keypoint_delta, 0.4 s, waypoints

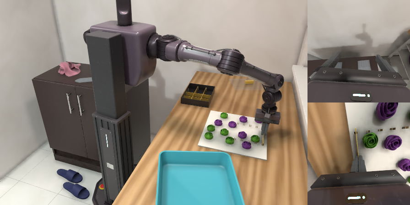R 546 775 1076, 0 100 0, -93 0 37, 1. L -175 576 1886, 22 66 72, 88 18 -44, 110. Base. Camera 809, -1 48 88, 100 2 0

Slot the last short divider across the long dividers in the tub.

R490446520495499503503499498 L500500500 B500500500
